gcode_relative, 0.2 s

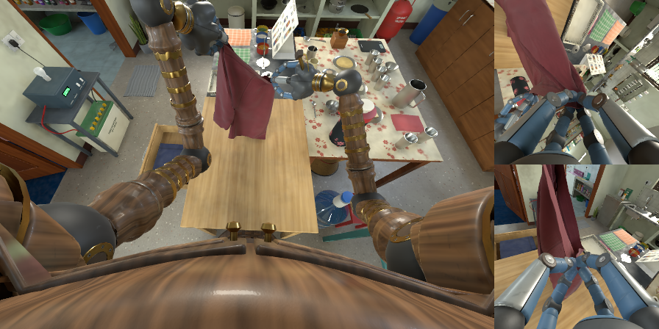R 743 -91 559, 56 71 -42, 54 -70 -46, 5, tips 0 -10 175, 12 -3 176, 3 14 174, -10 0 175. L 756 118 706, 70 -35 -63, 43 90 -2, 1, tips 0 10 180, 11 2 181, 0 -11 182, -11 -3 184. Base. Camera 100 1 1077, 44 2 -90, 4 -100 0

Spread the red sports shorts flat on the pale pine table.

T1 G91 G1 X-0.9 Y10.3 Z-13.8 A2.7 B0.7 C0.4 S0.0
T2 G91 G1 X0.8 Y-3.6 Z4.4 A3.7 B-1.4 C-1.5 S0.0
